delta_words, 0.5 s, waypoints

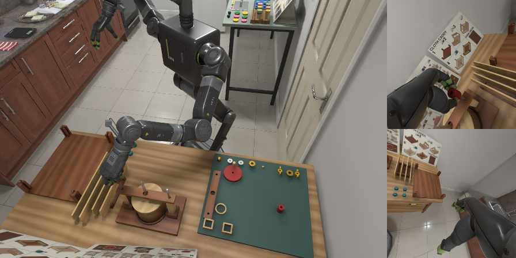R -472 605 1161, 0 100 0, -74 0 -67, 96, tips 15 -12 123, 21 106 124, 4 106 125, -13 107 122, -28 104 102. L -325 779 467, -3 100 1, 65 1 76, 17, tips 14 -29 124, 24 -62 125, 6 -61 125, -10 -43 56, -22 -42 51. Base. Camera 1042, -3 74 67, 100 4 0

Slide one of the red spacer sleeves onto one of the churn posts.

R right 0 L down 5 tipaway 0 close 14t502487496i499508498m500505498r500501501l501501502 B500500500
